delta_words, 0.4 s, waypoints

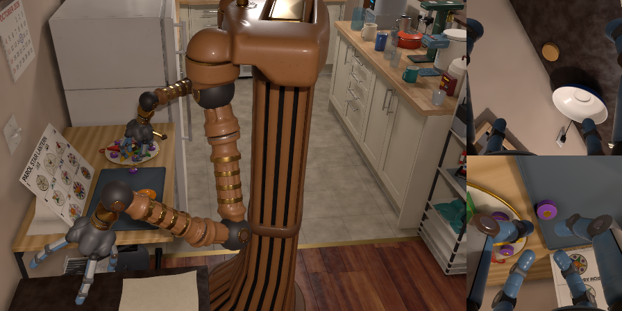R -450 1091 1688, -34 94 1, -76 -27 -59, 47, tips 0 -33 179, 33 0 178, 0 34 179, -34 0 179. L -446 946 883, -53 85 -4, 77 50 41, 195, tips 0 110 179, 110 0 179, 0 -110 179, -110 0 179. Base. Camera 1192, 0 55 84, 100 0 0

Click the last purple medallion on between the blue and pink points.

R left 8 down 32 near 25 tipaway 1 ccw 8 tipright 19 open 1t500500500i500500500m500500500r500500500 L left 1r500500500 B500500500
